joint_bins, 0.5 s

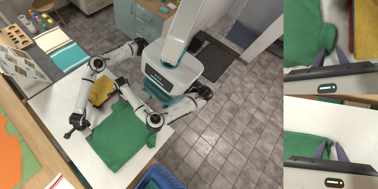R joints 101 9 -125 50 -63 65 34, 643 -122 16, 14 3 -99, 0 -100 -3, 43. L joints 91 -12 -96 90 -90 84 102, 310 -138 16, 1 0 -100, 0 -100 0, 45. Torso joints 361. Base. Camera 553 207 980, -35 -26 -90, -70 71 7

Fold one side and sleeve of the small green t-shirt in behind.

126 127 128 126 128 127 127 86 127 128 126 127 127 127 127 89 128 128 128 128
